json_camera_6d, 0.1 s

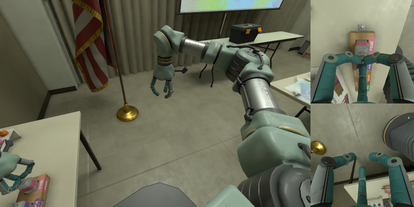R 38 -50 648, 0 77 64, -44 58 -69, 35, tips 0 -26 146, 22 13 146, -22 13 146. L -503 285 506, 0 77 64, 63 -49 60, 6, tips 0 11 130, 10 -5 131, -11 -5 131. Base. Camera 660, 0 -77 -64
{"right": {"position": [0.038, -0.050, 0.648], "rotation": [0.897, 0.283, -0.339, -0.442, 0.577, -0.687], "gripper": 0.035, "thumb": [0.000, -0.026, 0.146], "index": [0.022, 0.013, 0.146], "middle": [-0.022, 0.013, 0.146]}, "left": {"position": [-0.503, 0.285, 0.506], "rotation": [-0.776, -0.402, 0.486, 0.631, -0.494, 0.599], "gripper": 0.006, "thumb": [0.000, 0.011, 0.130], "index": [0.010, -0.005, 0.131], "middle": [-0.011, -0.005, 0.131]}, "base": [0.000, 0.000, 0.000]}

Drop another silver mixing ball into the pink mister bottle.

{"right": {"position": [0.038, -0.050, 0.648], "rotation": [0.897, 0.283, -0.340, -0.442, 0.577, -0.686], "gripper": 0.035, "thumb": [0.000, -0.026, 0.146], "index": [0.023, 0.013, 0.146], "middle": [-0.023, 0.013, 0.146]}, "left": {"position": [-0.503, 0.285, 0.506], "rotation": [-0.776, -0.403, 0.485, 0.630, -0.494, 0.599], "gripper": 0.000, "thumb": [0.000, 0.012, 0.130], "index": [0.009, -0.005, 0.131], "middle": [-0.010, -0.005, 0.131]}, "base": [0.000, 0.000, 0.000]}
